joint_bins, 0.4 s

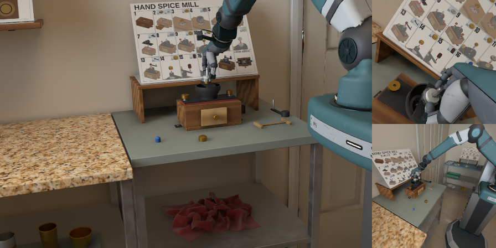R joints 82 43 84 16 13, 175 -675 991, 13 0 -99, -4 -100 0, 22, tips 17 21 106, 16 73 108, 6 44 74. Torso joints 672. Base. Camera 605 750 1273, -23 -93 -28, -97 25 -5

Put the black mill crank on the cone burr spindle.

132 124 127 133 128 60 128 128 128 128 128 128 128 128 128 128 128 128 128
